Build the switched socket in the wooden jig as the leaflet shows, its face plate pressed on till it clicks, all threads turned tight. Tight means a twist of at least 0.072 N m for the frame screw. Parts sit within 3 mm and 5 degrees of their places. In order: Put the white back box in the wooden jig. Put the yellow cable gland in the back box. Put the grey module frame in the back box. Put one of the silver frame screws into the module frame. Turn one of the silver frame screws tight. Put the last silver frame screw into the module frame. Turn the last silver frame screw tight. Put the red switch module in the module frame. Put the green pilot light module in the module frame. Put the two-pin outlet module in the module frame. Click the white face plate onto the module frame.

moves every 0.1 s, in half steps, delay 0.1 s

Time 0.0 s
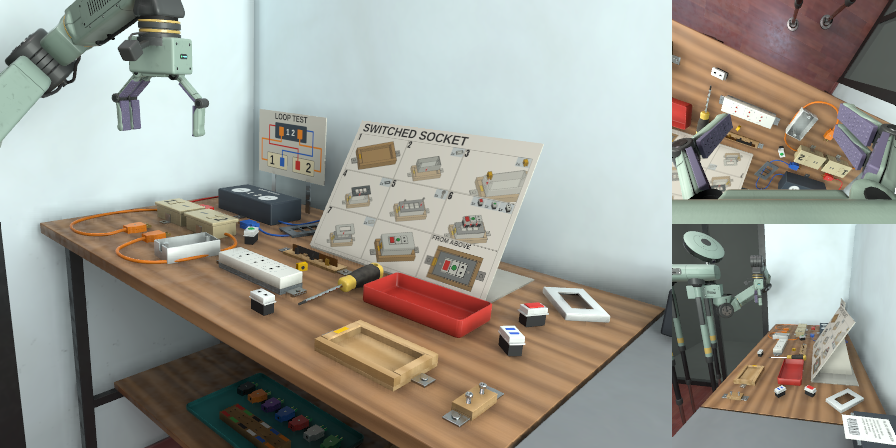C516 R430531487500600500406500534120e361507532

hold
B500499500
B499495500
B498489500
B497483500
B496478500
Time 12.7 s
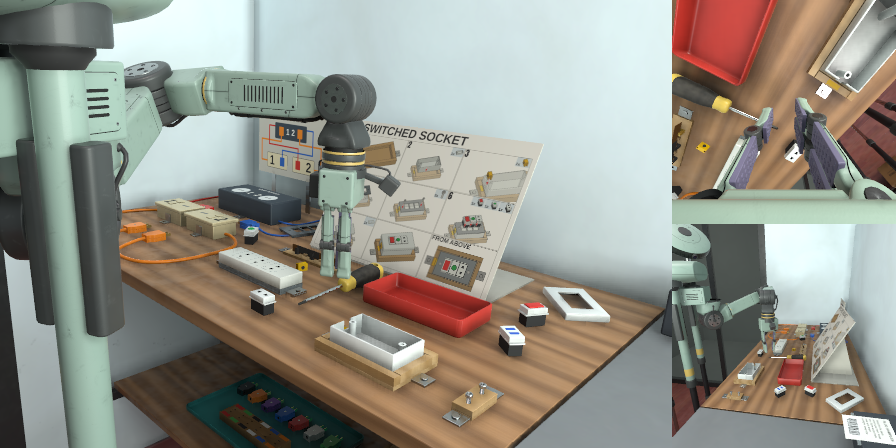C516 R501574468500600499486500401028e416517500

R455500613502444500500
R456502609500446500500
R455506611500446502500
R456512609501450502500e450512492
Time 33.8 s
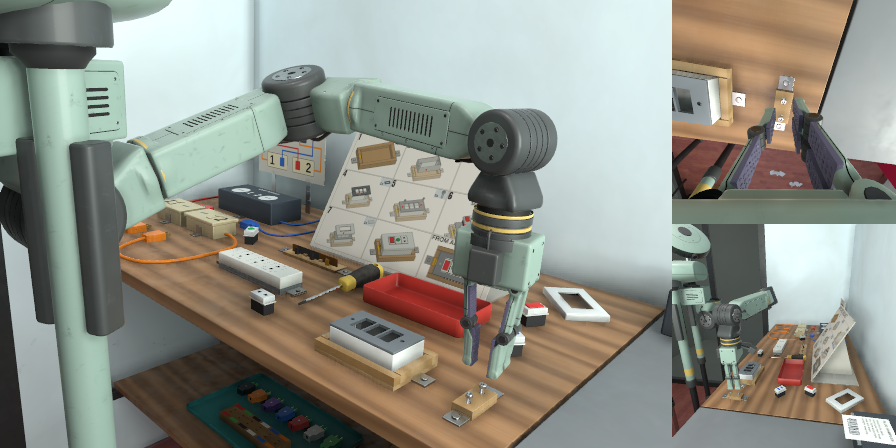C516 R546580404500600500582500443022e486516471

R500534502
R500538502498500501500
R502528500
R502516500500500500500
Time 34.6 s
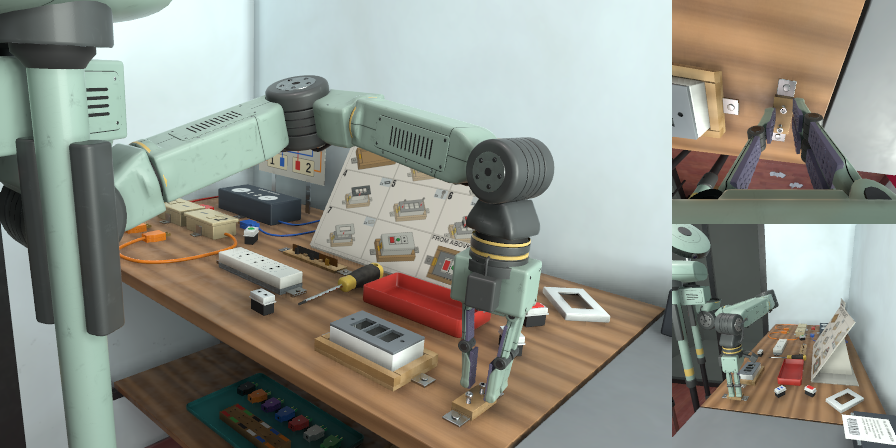C516 R546588404500600500582500443022e487519471

hold
hold
hold
hold
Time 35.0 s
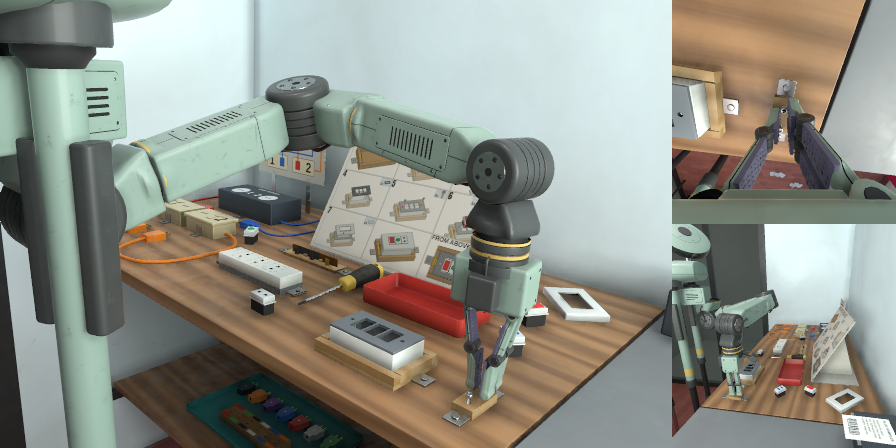C516 R546588404500600500582500443008e487519471

hold
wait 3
R498472501500494500500
R495442503500482500500e490478500
R482426514500456500500e478484515
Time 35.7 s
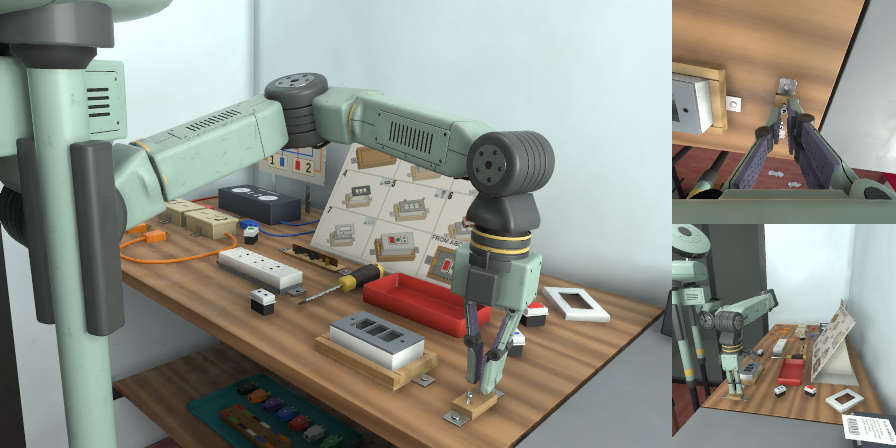C516 R546582404500600500585500448008e485517471

R465430527500430500500e468494529
R447450543502416500500e455496543
R437476551502414500500e439486549
R431496556500416502500
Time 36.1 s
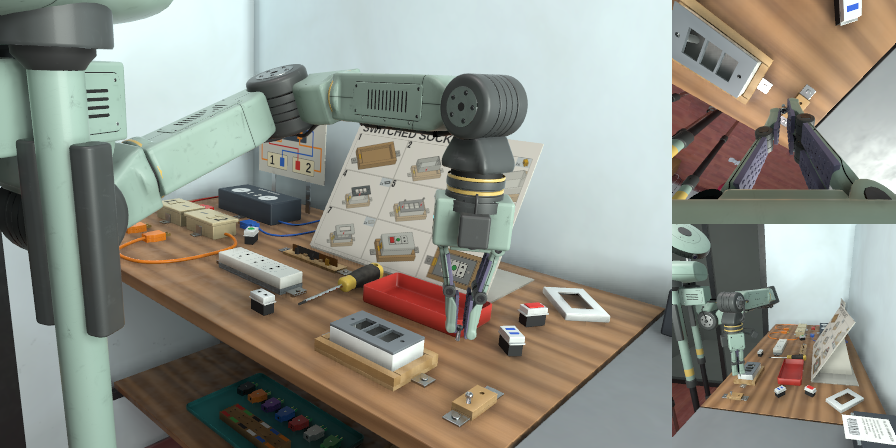C516 R538571411501600500600499493008e479516477

R432510554500422502500
R450526539500444502500
R475536519500472502500
R490526506501490502500
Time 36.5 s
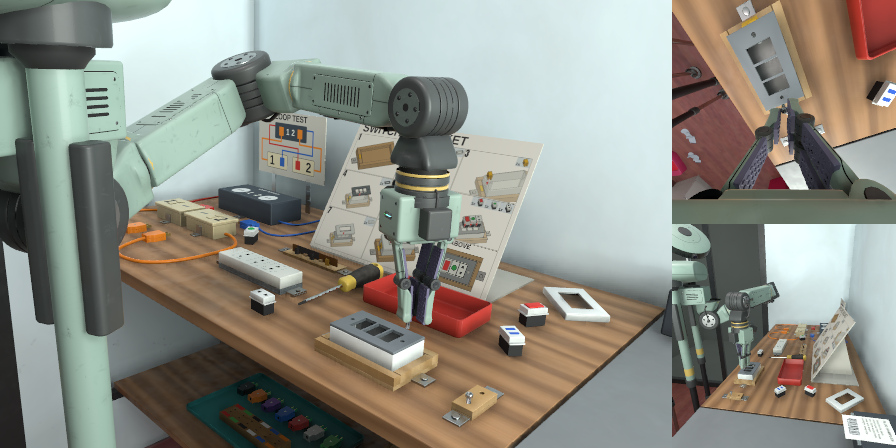C516 R526574420501600500592500540008e465512486

R498510501
R498500500500500500500
hold
hold
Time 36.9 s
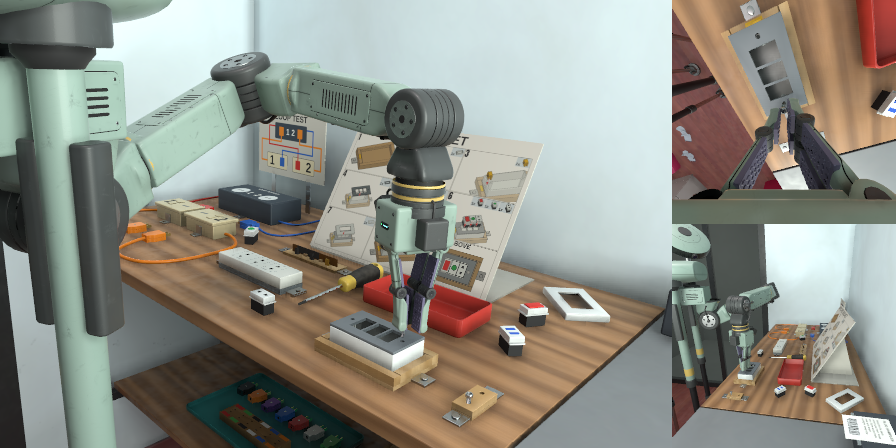C516 R525577420500600500591500542008e464512487

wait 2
R501502502
R501504502
R501506502
R500506500
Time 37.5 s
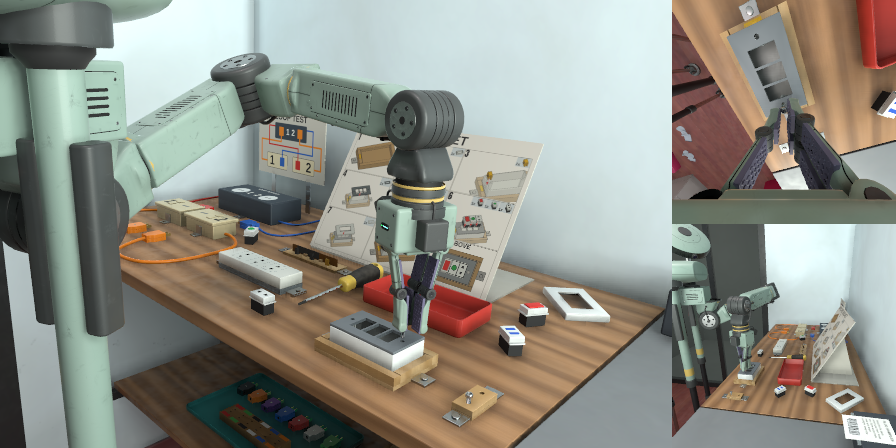C516 R525577421500600500591500542008e464513487

R500508500
R500510500
R500512500
R500512500
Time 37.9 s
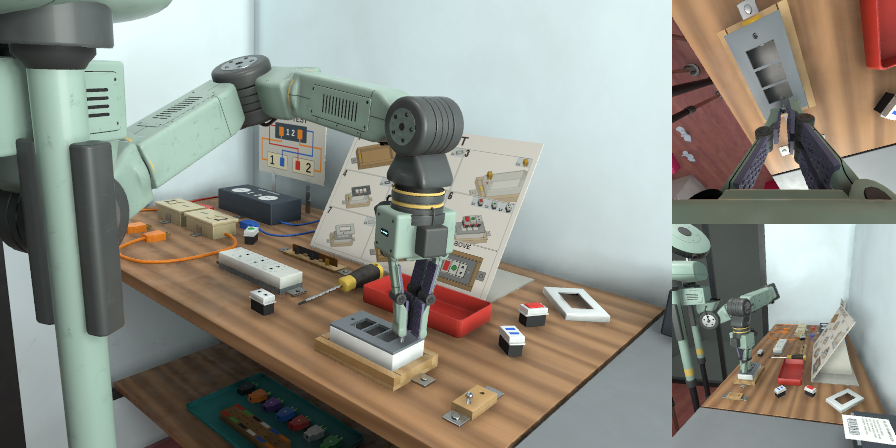C516 R525579421500600500591500542008e464513487

R500512500
R500510500
R500510500
hold
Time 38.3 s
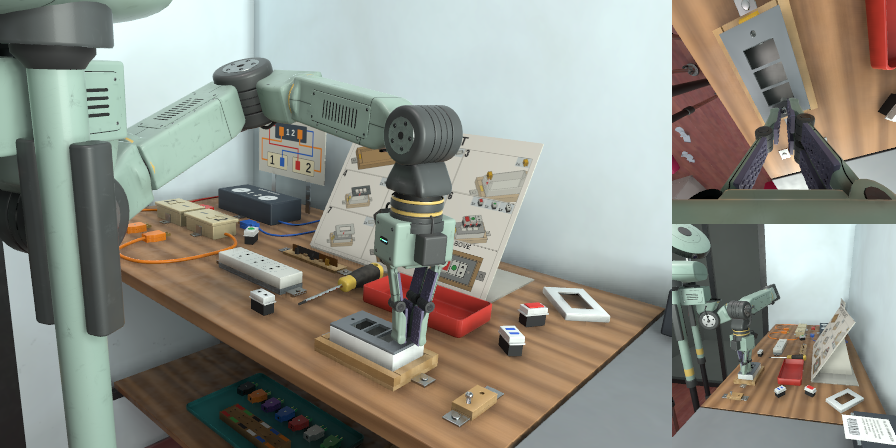C516 R525581421500600500591500542008e464514487

R500500500
hold
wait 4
R498500500500548500500
R496500499500594500500
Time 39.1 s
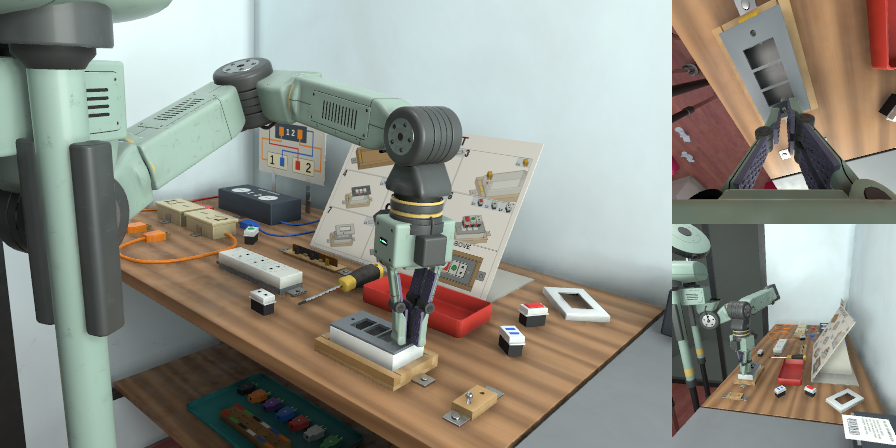C516 R525581421500600500591500542008e464514487

R496500501500614500500
R496500501500616500500e507544512
R495502503500616500500
R495502503500616500500
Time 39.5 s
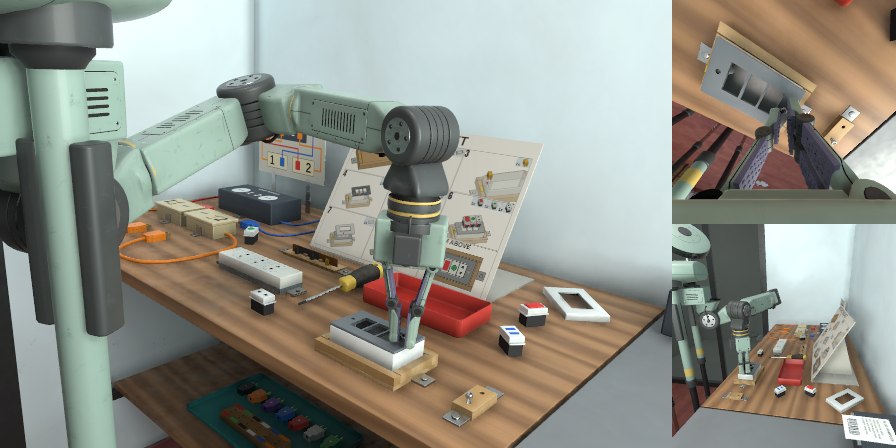C516 R524581421500600500591500458008e466524490

R497502503500614500500
R497502505500616500500
R499502506500616500500
R501500506500618500500e505538505
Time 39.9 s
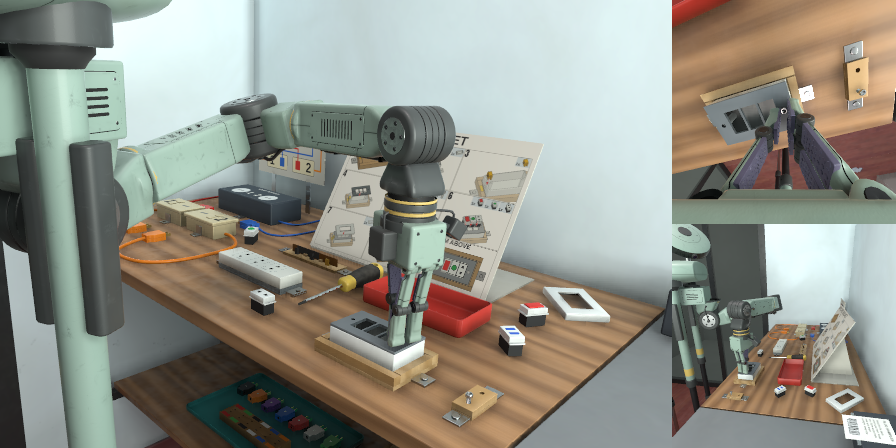C516 R523581421500600500539500408008e466528491

R503500507500614500500
R503502507500616500500e504522501
R503502505500618500500e498492500
R505500505500618500500
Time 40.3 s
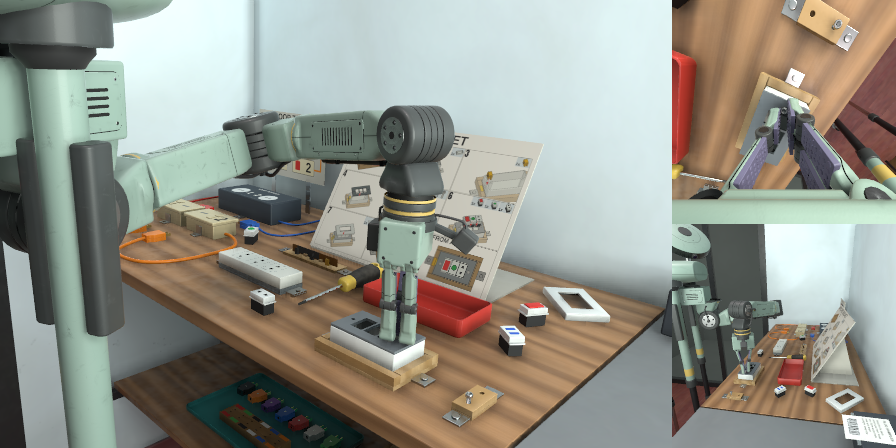C516 R523581423500600500456500410008e467535492

R505500503500614500500
R505500503500614500500e500494498
R506500501500616500500e501484496
R506500501500618500500
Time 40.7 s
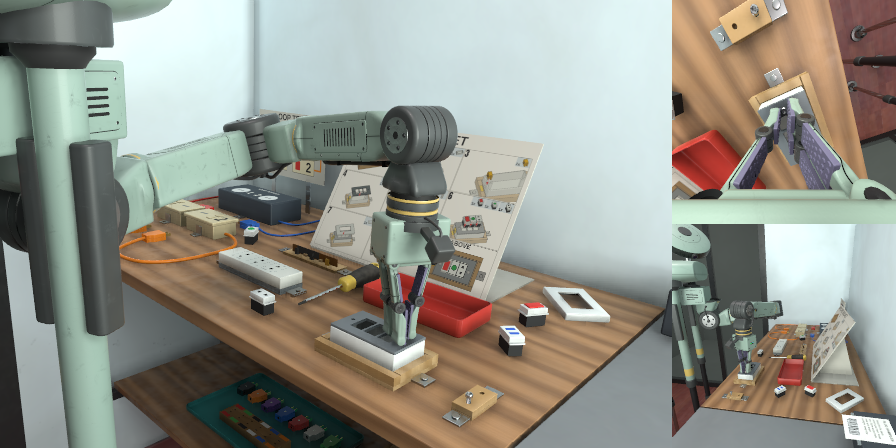C516 R524581424500600500401500485008e467533492

R506502499500616500500
R505502497500614500500e503490497
R505500497500618500500
R503500497500618500500
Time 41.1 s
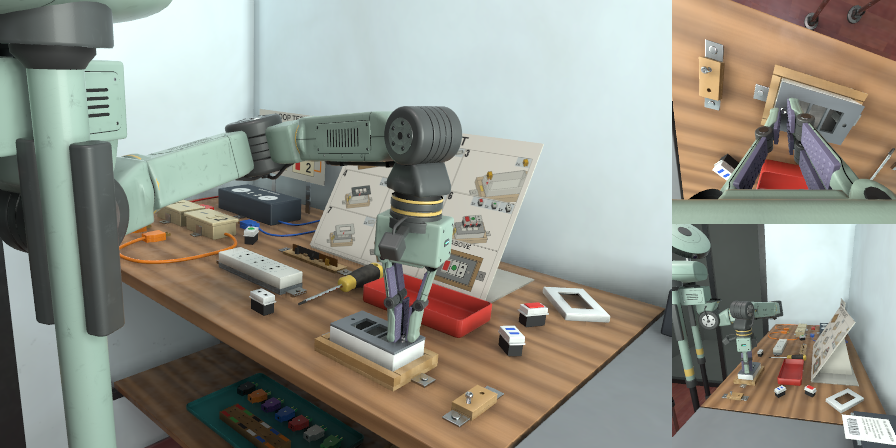C516 R525582423500600500417500556008e468534491

R503500495498616500500e504506499
R501500494500616500500e500486498
R501500494500618500500
R499500494500616500500
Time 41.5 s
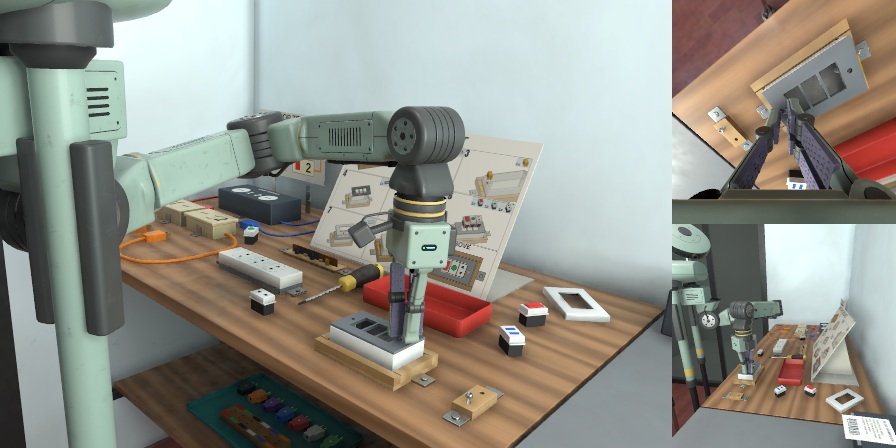C516 R526582422500600500488500599008e469533491

R499500494498614500500
R497500495500608500500
R499500498500568500500
R500500500500524500500
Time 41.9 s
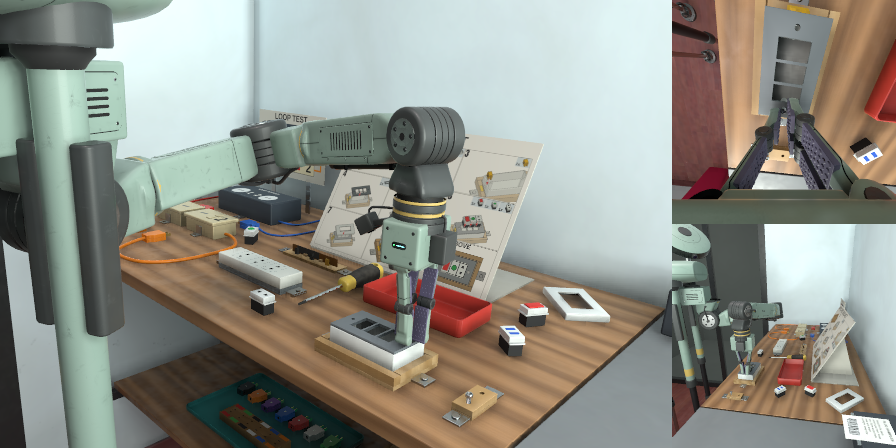C516 R526582421500600500571500571008e471538490

hold
hold
R500502500500500500508
hold
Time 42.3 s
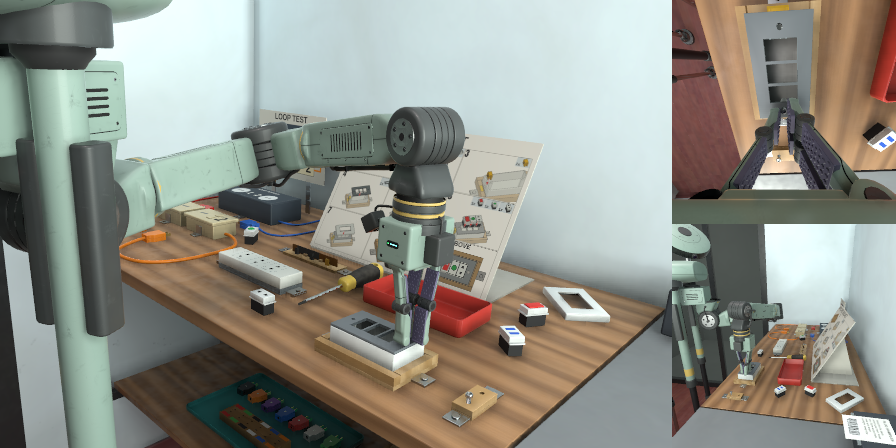C516 R526582421500600500574500568008e471538490

hold
hold
R500500500500492500500
R502500500500452500500
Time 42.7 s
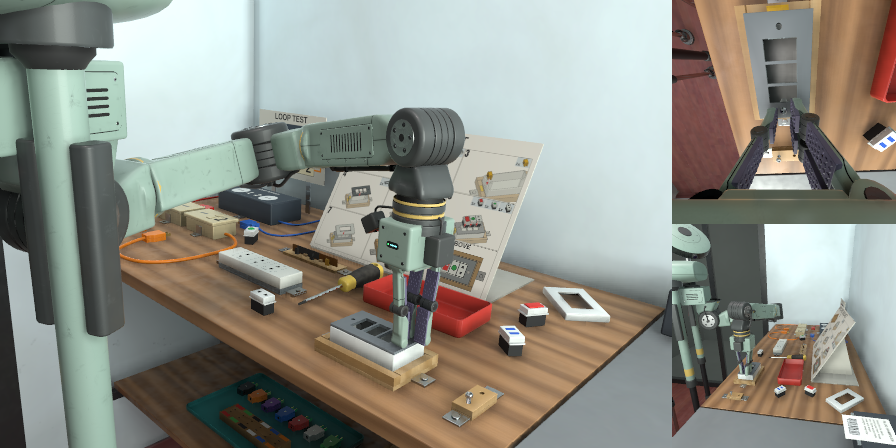C516 R526582421500600500572500569016e471538490

R503500505500408500500
R503500507500386500500
R503500507500384500500
R501500504500384500500
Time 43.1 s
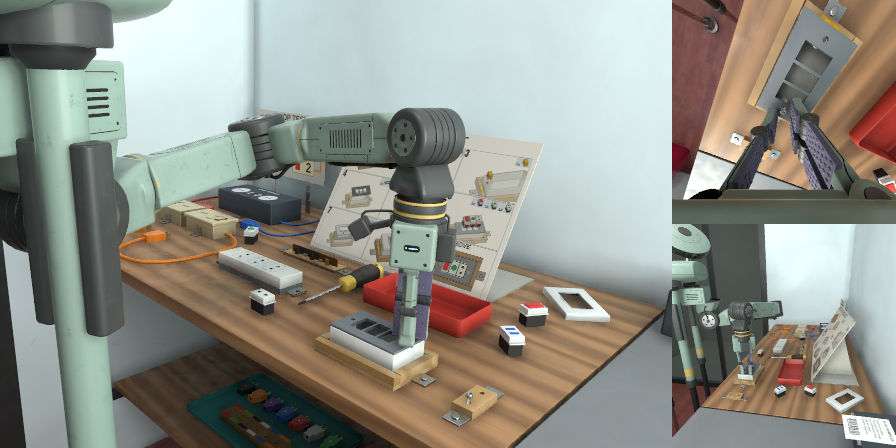C516 R526582422500600500507500600016e469533491

R499500506500380500500
R497498505500380500500
R494498507500380500500
R495500505500382500500
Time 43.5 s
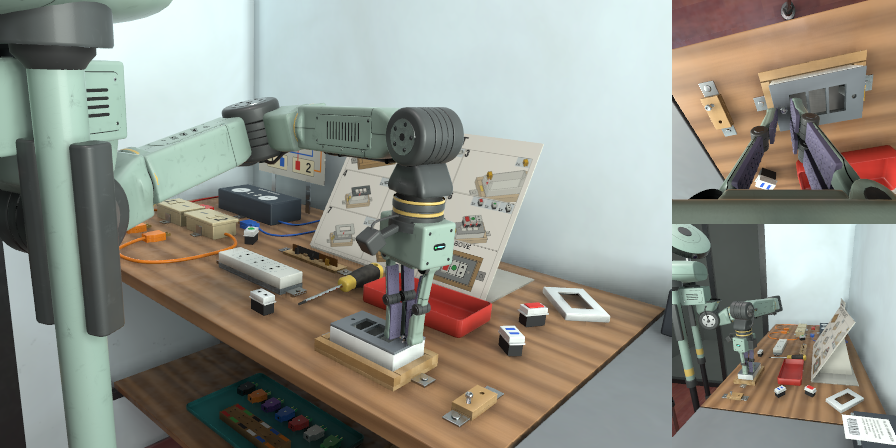C516 R526582423500600500427500569016e466527491

R495500503500382500500
R494500501500384500500
R494500501500382500500
R494500501500384500500
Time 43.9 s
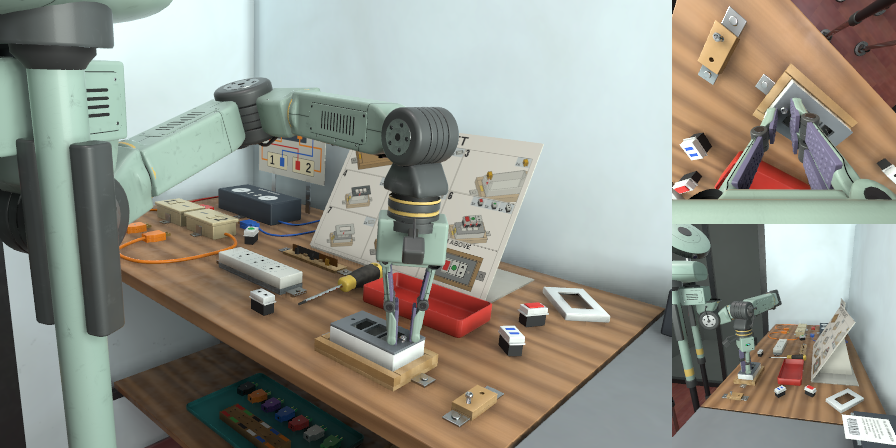C516 R525582424500600500400500500016e464521491

R494500499500382500500e495486497
R495498497500382500500e500500500
R495500495500380500500e500498500
R495500495500382500500e502502499
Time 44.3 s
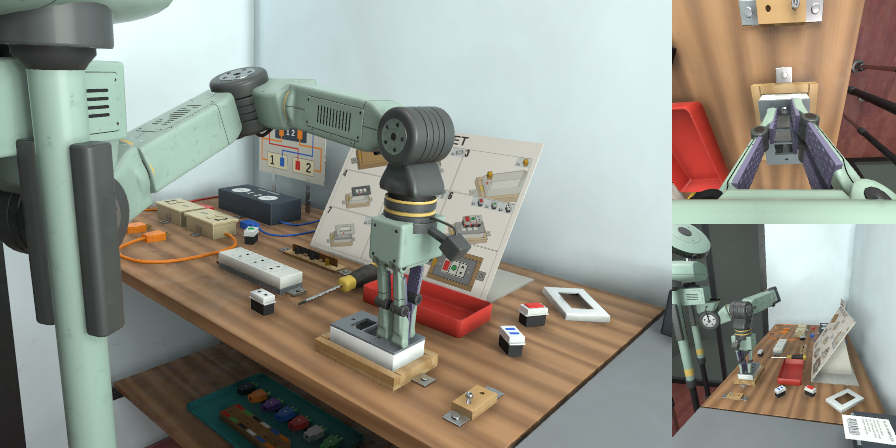C516 R523582423500600500435500424016e462517490

R497500493500382500500
R499500494500382500500e507504497
R502500492500382500500e507502497
R504500493500380500500e508510500
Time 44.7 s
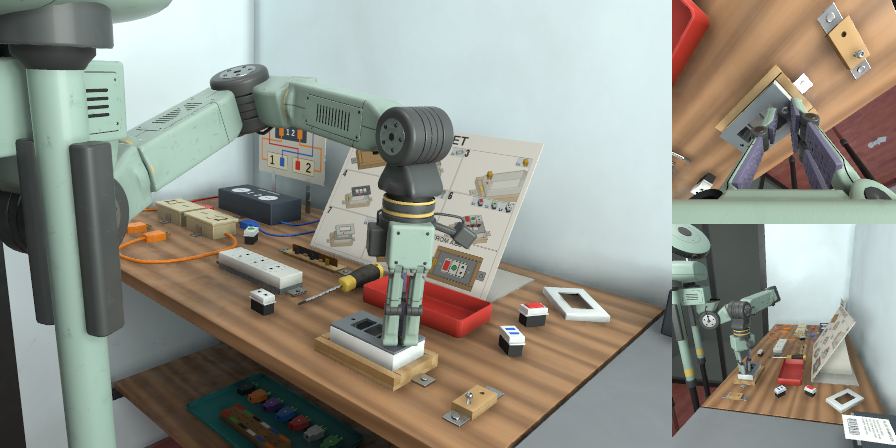C516 R523582422500600500517500401016e463517489

R503500495500384500500e507500496
R503500495500382500500e505498497
R505500497500390500491e507504497
R504500499500430500500
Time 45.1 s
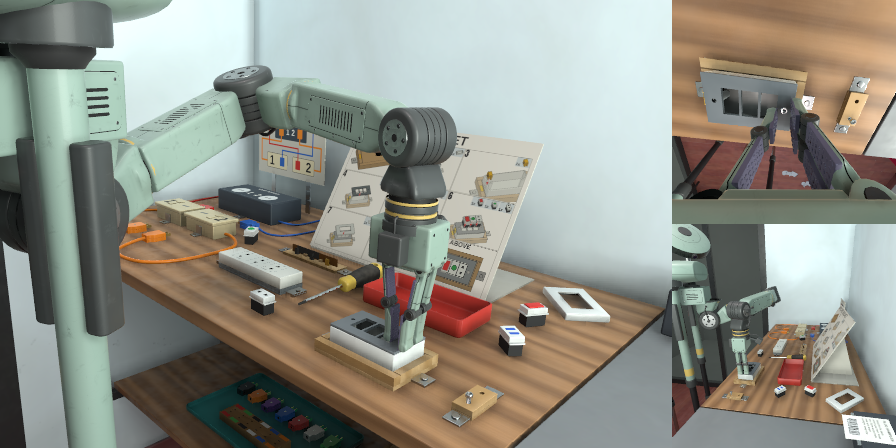C516 R524582420500600500590500457016e465517489

hold
R498500500500496500500
hold
hold
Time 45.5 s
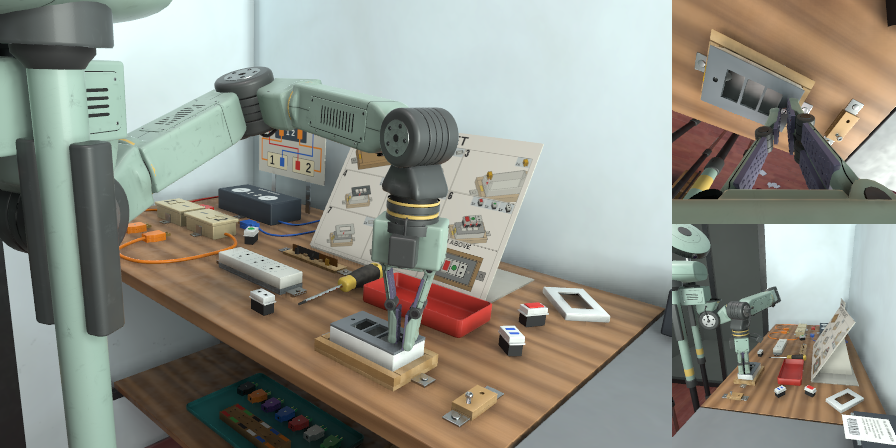C516 R524582420500600500595500468008e465517489

R500500500500500500497
hold
hold
hold
hold
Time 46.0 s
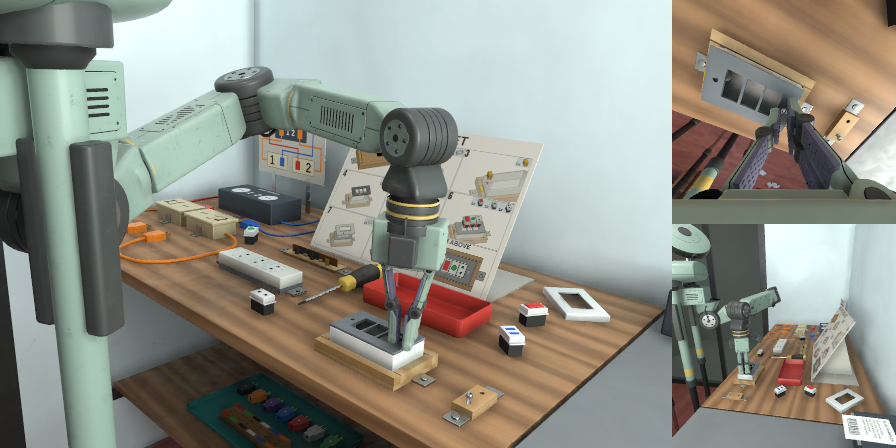C516 R524582420500600500595500468008e465517489

hold
R498500501500548500500
R497500503500598500500
R497500503500620500500e505542512
R497500505500616500500
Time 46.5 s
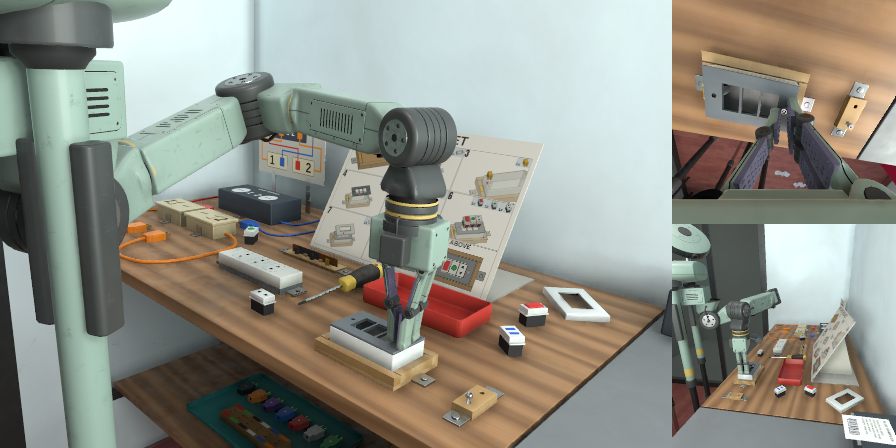C516 R524582421500600500571500429008e465523490

R497500505500616500500
R499500506500618500500
R501500506500620500500e507538504
R503500505500620500500
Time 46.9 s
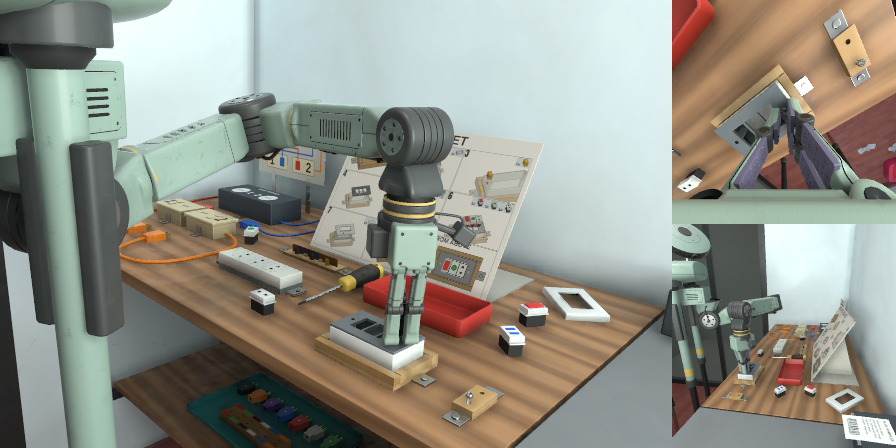C516 R523582422500600500504500400008e466528491

R503500505500620500500
R503500505500620500500
R503500503500616500500e500498500
R506500501500618500500
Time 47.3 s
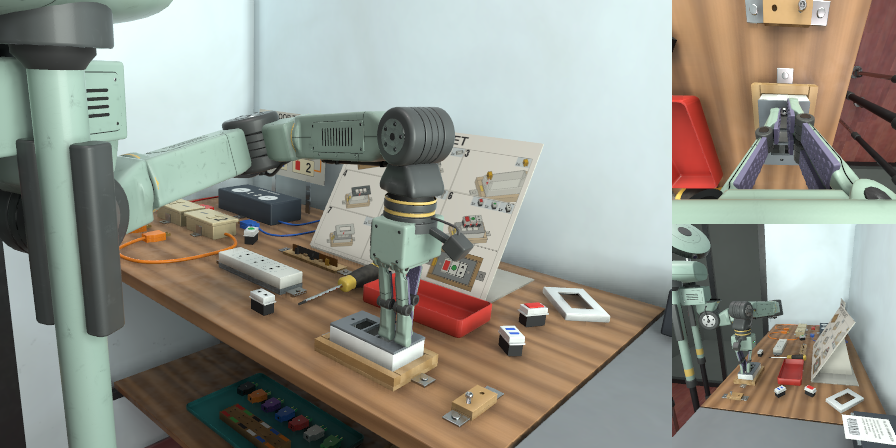C516 R524582423500600500425500434008e467535492

R506500501500620500500
R506500499500618500500e502498499
R506500499500618500500e501482496
R504500499500618500500
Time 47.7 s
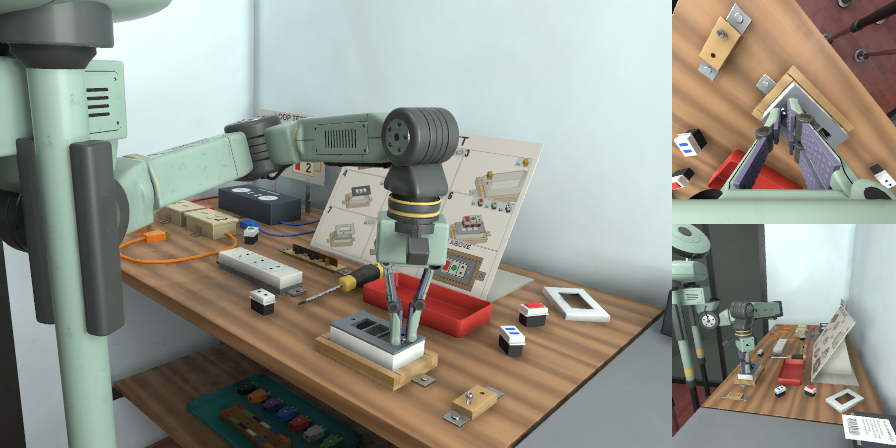C516 R525582423500600500401500514008e467535492

R505500497500618500500
R505500495500618500500e505496497
R503500495500616500500e503488497
R501500494500618500500
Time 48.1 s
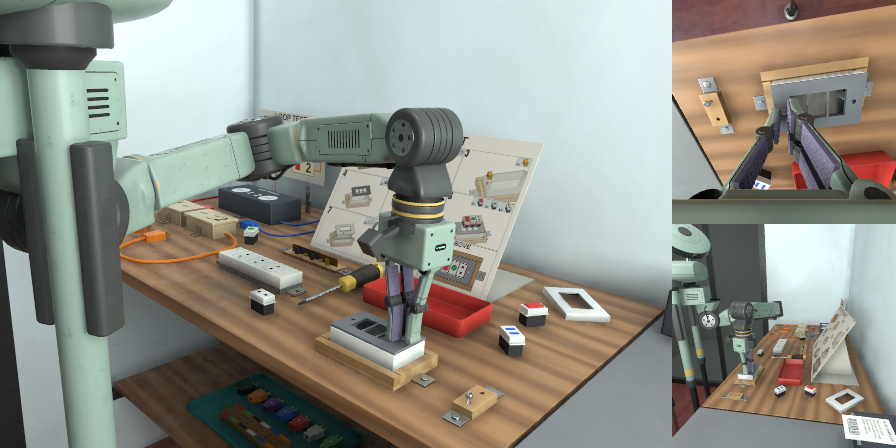C516 R526582423500600500447500585008e469534491

R499500494500620500500
R499500494500620500500
R497500493500618500500
R497500495500610500500
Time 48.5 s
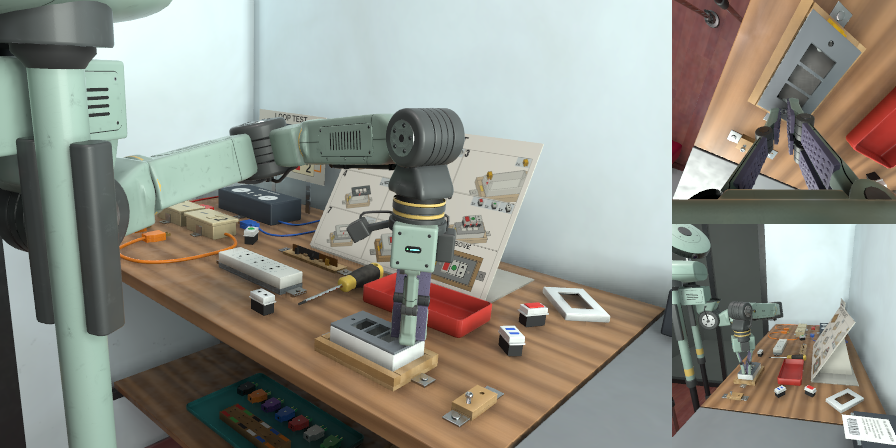C516 R526582421500600500531500595007e470537490

R499500498500570500500
R500500500500526502500
R500500500
hold
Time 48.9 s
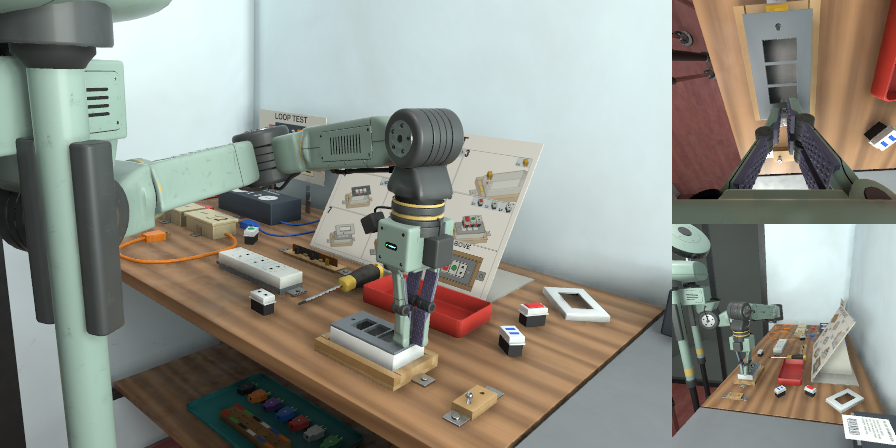C516 R526582421500600500575500566008e471540490

R500500500500500500508
hold
R500498498500492500500
R502498500500452500500
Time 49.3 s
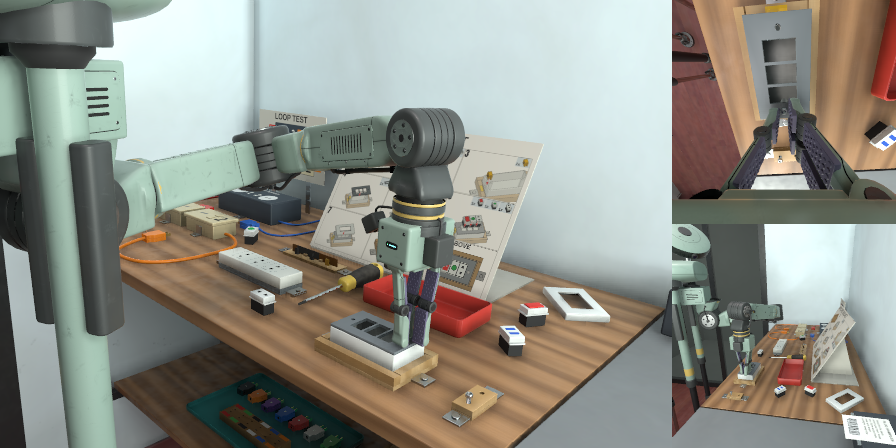C516 R526582421500600500575500567016e471539490

R503500503500408500500
R503500507500388500500
R502500509500382498500
R500500508500382498500
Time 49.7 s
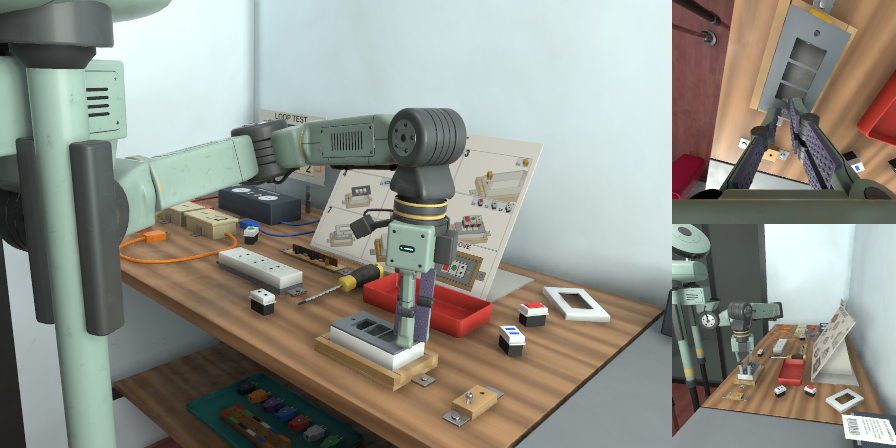C516 R526582421500600500529500596016e470536490

R499500506500382500500
R497500505500384502500
R497498505500384500500e489478502
R495500505500384500500
